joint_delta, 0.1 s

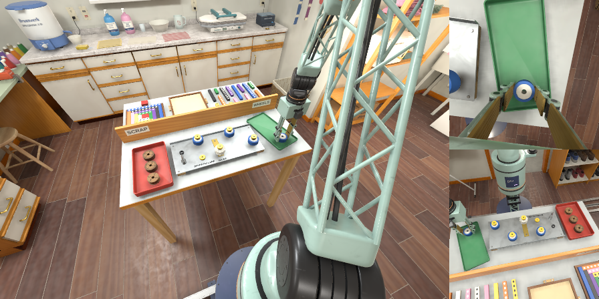R joints 32 41 118 0 21 -32, 599 -359 9, 0 0 -100, 0 -100 0, 56. Torso joints 143. Camera 53 184 707, 61 -22 -76, -33 -94 0

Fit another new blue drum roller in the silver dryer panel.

R500488500500511500486
